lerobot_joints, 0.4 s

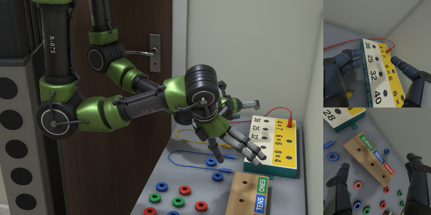R joints 8 -11 123 25 -104 40, 477 -231 142, 61 -9 -79, 50 -72 47, 126, tips 0 -75 146, 12 74 147, -12 74 147. L joints -39 -2 83 80 48 54, 562 97 113, 69 60 -40, 71 -49 50, 58, tips 0 38 136, 12 -37 138, -12 -37 137. Torso joints 695. Base. Camera 294 -1109 713, -1 90 -44, 100 1 0
{"right_j1.pos": 7.9, "right_j2.pos": -11.0, "right_j3.pos": 122.5, "right_j4.pos": 25.2, "right_j5.pos": -104.5, "right_j6.pos": 39.9, "right_grip.pos": 100, "right_thumb_x.pos": 0.0, "right_thumb_y.pos": -74.8, "right_thumb_z.pos": 145.6, "right_index_x.pos": 11.5, "right_index_y.pos": 73.7, "right_index_z.pos": 146.7, "right_middle_x.pos": -11.5, "right_middle_y.pos": 73.7, "right_middle_z.pos": 146.7, "left_j1.pos": -38.9, "left_j2.pos": -2.2, "left_j3.pos": 82.7, "left_j4.pos": 80.1, "left_j5.pos": 48.3, "left_j6.pos": 53.6, "left_grip.pos": 46, "left_thumb_x.pos": 0.0, "left_thumb_y.pos": 38.4, "left_thumb_z.pos": 135.9, "left_index_x.pos": 11.5, "left_index_y.pos": -37.0, "left_index_z.pos": 137.6, "left_middle_x.pos": -11.5, "left_middle_y.pos": -37.3, "left_middle_z.pos": 137.4, "t1.pos": 694.5, "forward.pos": 0.0, "left.pos": 0.0, "turn_left.pos": 0.0}

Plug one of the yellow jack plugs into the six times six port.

{"right_j1.pos": 7.9, "right_j2.pos": -11.0, "right_j3.pos": 122.6, "right_j4.pos": 25.2, "right_j5.pos": -104.5, "right_j6.pos": 39.9, "right_grip.pos": 100, "right_thumb_x.pos": 0.0, "right_thumb_y.pos": -74.8, "right_thumb_z.pos": 145.6, "right_index_x.pos": 11.5, "right_index_y.pos": 73.6, "right_index_z.pos": 146.8, "right_middle_x.pos": -11.5, "right_middle_y.pos": 73.6, "right_middle_z.pos": 146.8, "left_j1.pos": -41.3, "left_j2.pos": 0.5, "left_j3.pos": 82.5, "left_j4.pos": 87.0, "left_j5.pos": 57.8, "left_j6.pos": 54.5, "left_grip.pos": 47, "left_thumb_x.pos": 0.0, "left_thumb_y.pos": 39.1, "left_thumb_z.pos": 136.4, "left_index_x.pos": 11.5, "left_index_y.pos": -38.0, "left_index_z.pos": 137.5, "left_middle_x.pos": -11.5, "left_middle_y.pos": -37.7, "left_middle_z.pos": 137.7, "t1.pos": 694.5, "forward.pos": -0.1, "left.pos": 0.0, "turn_left.pos": 0.0}
